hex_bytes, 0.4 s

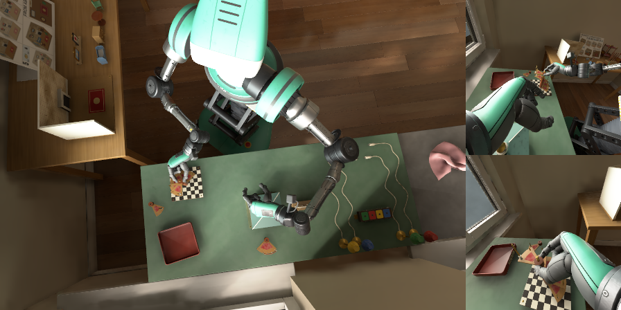R -231 1119 98, 2 68 -73, -100 -2 -5, 8, tips 17 28 124, 17 59 126, 6 45 63, -10 43 56, -22 42 50. L 74 985 53, -21 67 71, 96 0 28, 28, tips 15 -17 124, 15 -77 125, 6 -44 74, -10 -40 66, -21 -39 59. Base. Camera 2022, 0 98 18, 100 0 0

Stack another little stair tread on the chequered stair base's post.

7A27FE8577EB802813FFF800800800800800800800800800800800800800800800800800800800800800B48800800800800800800800800800800800800800800800800800800
